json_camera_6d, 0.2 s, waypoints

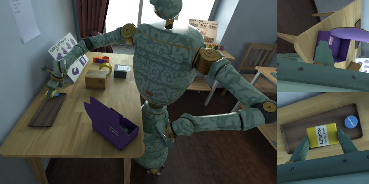R -543 1 968, -54 67 51, -1 -61 79, 65. L 37 231 738, -79 45 41, -52 -85 -6, 0. Base. Camera 1516, 11 -78 -61
{"right": {"position": [-0.543, 0.001, 0.968], "rotation": [-0.842, -0.420, -0.338, -0.014, -0.609, 0.793], "gripper": 0.065}, "left": {"position": [0.037, 0.231, 0.738], "rotation": [-0.319, 0.260, -0.911, -0.517, -0.854, -0.062], "gripper": 0.000}, "base": [0.000, 0.000, 0.000]}

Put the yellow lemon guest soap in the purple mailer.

{"right": {"position": [-0.490, 0.010, 0.962], "rotation": [-0.840, -0.351, -0.415, -0.126, -0.617, 0.776], "gripper": 0.056}, "left": {"position": [0.037, 0.231, 0.738], "rotation": [-0.319, 0.259, -0.912, -0.517, -0.854, -0.062], "gripper": 0.000}, "base": [0.000, 0.000, 0.000]}
